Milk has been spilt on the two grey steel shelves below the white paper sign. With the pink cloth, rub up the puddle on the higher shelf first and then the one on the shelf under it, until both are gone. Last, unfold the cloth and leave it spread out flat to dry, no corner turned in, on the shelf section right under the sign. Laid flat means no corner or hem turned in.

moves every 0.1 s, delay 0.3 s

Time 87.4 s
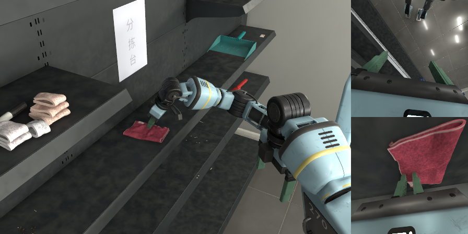C534 R475706543458589519458500409016e569682549 L561653406499600500526500403110e588629340

R500501500500500500492
R500501500500500500492
R500501500500500500494
hold
hold
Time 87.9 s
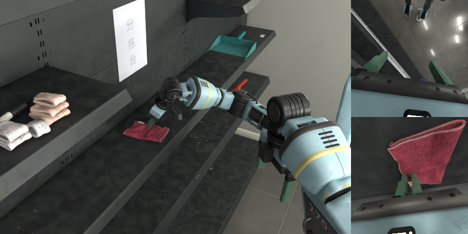C534 R475706543458589519458499409006e569682549 L561653406499600500526500403110e588629340

hold
hold
hold
hold
hold
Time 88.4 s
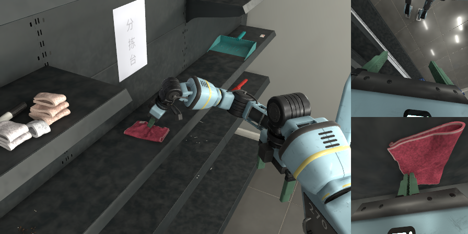C534 R475706543458589519458499409003e569682549 L561653406499600500526500403110e588629340

hold
hold
hold
hold
hold
